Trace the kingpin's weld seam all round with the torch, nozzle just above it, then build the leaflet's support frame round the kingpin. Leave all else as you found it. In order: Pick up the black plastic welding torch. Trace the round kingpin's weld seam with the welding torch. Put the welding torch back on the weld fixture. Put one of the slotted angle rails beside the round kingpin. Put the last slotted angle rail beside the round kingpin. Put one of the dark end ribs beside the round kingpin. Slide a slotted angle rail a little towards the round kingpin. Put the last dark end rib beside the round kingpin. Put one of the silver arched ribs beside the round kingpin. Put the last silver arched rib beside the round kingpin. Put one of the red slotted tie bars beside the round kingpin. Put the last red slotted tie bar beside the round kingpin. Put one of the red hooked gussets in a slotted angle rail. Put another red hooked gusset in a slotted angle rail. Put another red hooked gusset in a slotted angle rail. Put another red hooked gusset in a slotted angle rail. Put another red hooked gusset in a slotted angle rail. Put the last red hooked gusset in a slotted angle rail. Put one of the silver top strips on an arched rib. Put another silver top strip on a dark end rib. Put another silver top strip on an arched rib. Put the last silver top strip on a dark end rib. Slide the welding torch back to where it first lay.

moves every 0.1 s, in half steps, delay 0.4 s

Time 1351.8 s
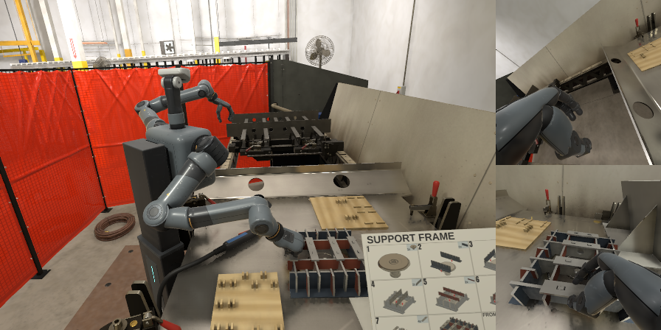C520 R533656452502588547597510478009t519529624i525564625m506545564r486543556e421618454 L464574656500600500408500461045t517484623i526422625m506423625r485422621e355552635

hold
hold
hold
hold
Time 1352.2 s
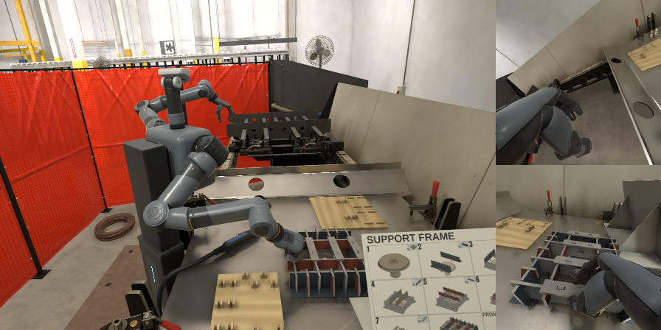C520 R533657452502588547597510479009t519529624i525564625m506545564r486543556e421618454 L464574656500600500408500461045t517484623i526422625m506423625r485422621e355552635

hold
hold
hold
hold
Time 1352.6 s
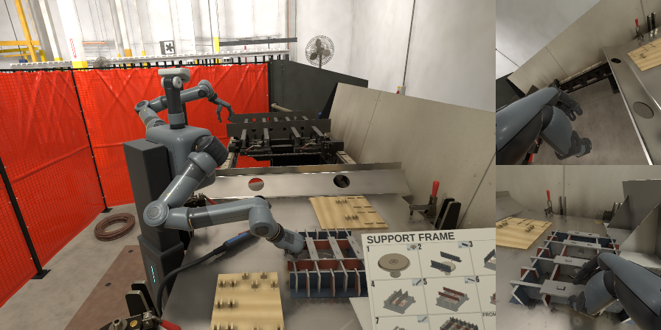C520 R533657452502588548597510479009t518529624i525564625m506545564r486543556e421619454 L464574656500600500408500461045t517484623i526422625m506423625r485422621e355552635

hold
hold
hold
hold
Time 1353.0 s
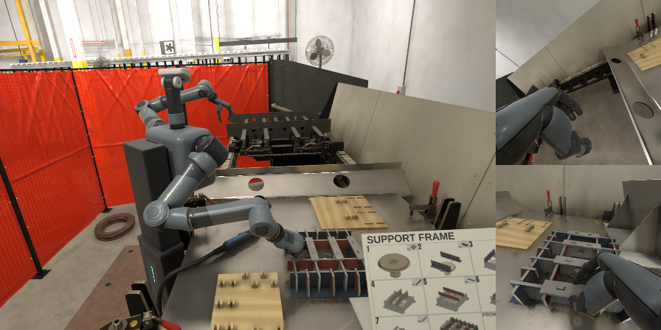C520 R533657452502588548597510479009t518529624i525564625m506545564r486543556e421619454 L464574656500600500408500461045t517484623i526422625m506423625r485422621e355552635

Rt503517495i499483494
Rt501503499i500497499
Rt500499500i500501500
Rt500499500i500501500
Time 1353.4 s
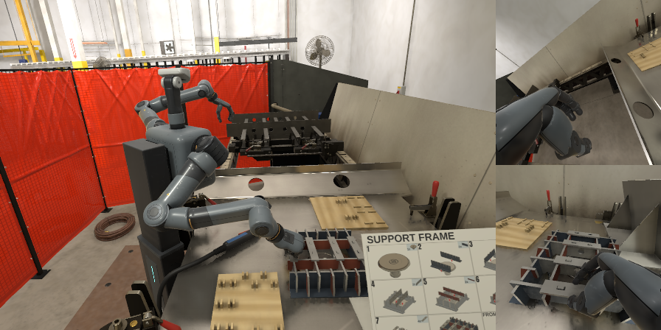C520 R533657452502588548597510479009t518529624i525564625m506545564r486543556e421619454 L464574656500600500408500461045t517484623i526422625m506423625r485422621e355552635

Rt500499500i500502500
Rt500498500i500502500
Rt500492500i501507500m500499503r500499503
Rt499490500i501509500m500499507r500499505
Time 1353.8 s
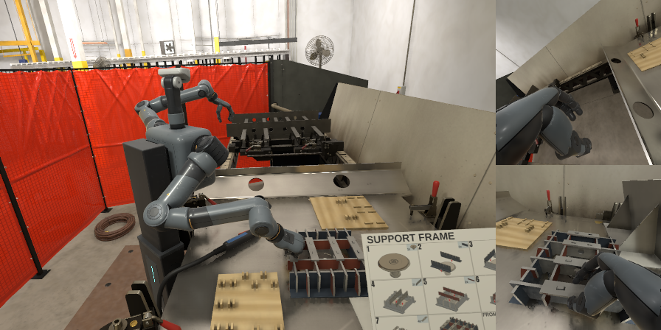C520 R533657452502588547597510479012t518527624i525566625m506545564r486543556e421618454 L464574656500600500408500461045t517484623i526422625m506423625r485422621e355552635

Rt499493500i501506500m500498507r500499505
Rm500500506r500499505
Rm500500505r500499505
Rr500499504
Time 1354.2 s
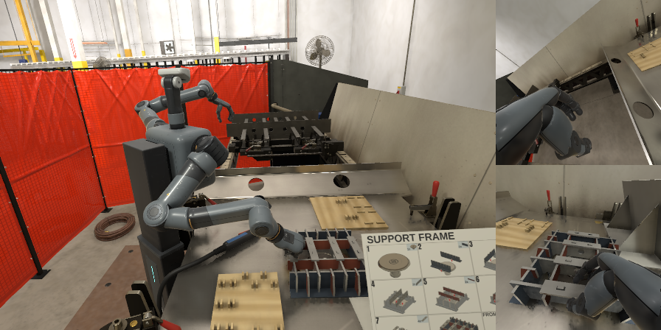C520 R533657452502588548597510479019t518522624i526571625m506544565r486543558e421618454 L464574656500600500408500461045t517484623i526422625m506423625r485422621e355552635

R502494499r500499503
R504480499
R507468502500498500500
R509464511500494497500
